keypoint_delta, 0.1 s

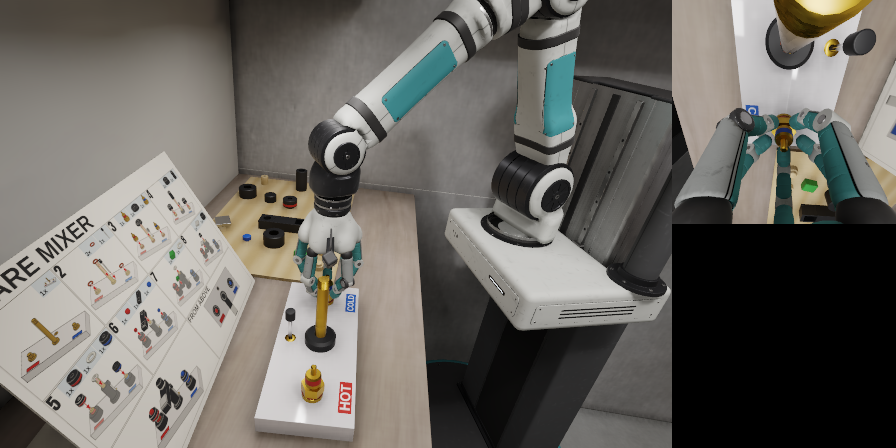R 13 432 564, 0 100 1, -58 -1 81, 32, tips 0 -24 147, 23 -8 147, 14 19 147, -14 19 147, -23 -7 147. Base. Camera 501, 3 48 88, 100 -7 0

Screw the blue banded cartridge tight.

R500501501519499514480500483t500500500i500500500m500501500r500500500l500500500 B500500500
